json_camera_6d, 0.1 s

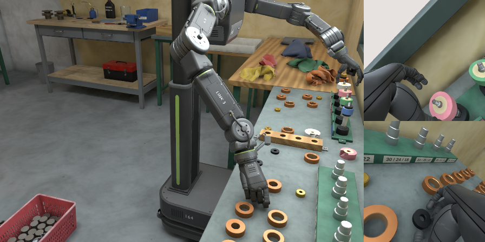R 222 222 841, 21 87 44, 12 43 -90, 25, tips 13 13 90, 13 66 91, 5 37 62, -8 34 55, -18 33 50. L 703 -166 1275, 1 90 43, -92 -16 37, 61, tips 13 -2 105, 20 -76 106, 5 -76 105, -8 -34 52, -19 -33 47. Base. Camera 563, 0 -90 -43
{"right": {"position": [0.222, 0.222, 0.841], "rotation": [0.970, -0.243, 0.008, 0.115, 0.429, -0.896], "gripper": 0.025, "thumb": [0.013, 0.013, 0.090], "index": [0.013, 0.066, 0.091], "middle": [0.005, 0.037, 0.062], "ring": [-0.008, 0.034, 0.055], "little": [-0.018, 0.033, 0.050]}, "left": {"position": [0.703, -0.166, 1.275], "rotation": [-0.401, 0.400, -0.824, -0.916, -0.164, 0.366], "gripper": 0.061, "thumb": [0.013, -0.002, 0.105], "index": [0.020, -0.076, 0.106], "middle": [0.005, -0.076, 0.105], "ring": [-0.008, -0.034, 0.052], "little": [-0.019, -0.033, 0.047]}, "base": [0.000, 0.000, 0.000]}

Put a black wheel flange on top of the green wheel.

{"right": {"position": [0.222, 0.223, 0.841], "rotation": [0.970, -0.243, 0.008, 0.115, 0.429, -0.896], "gripper": 0.026, "thumb": [0.013, 0.013, 0.091], "index": [0.013, 0.066, 0.092], "middle": [0.005, 0.037, 0.062], "ring": [-0.008, 0.034, 0.055], "little": [-0.018, 0.033, 0.050]}, "left": {"position": [0.703, -0.169, 1.274], "rotation": [-0.401, 0.400, -0.824, -0.916, -0.166, 0.366], "gripper": 0.061, "thumb": [0.013, -0.003, 0.105], "index": [0.020, -0.076, 0.106], "middle": [0.005, -0.076, 0.105], "ring": [-0.008, -0.034, 0.054], "little": [-0.017, -0.033, 0.048]}, "base": [0.000, 0.000, 0.000]}
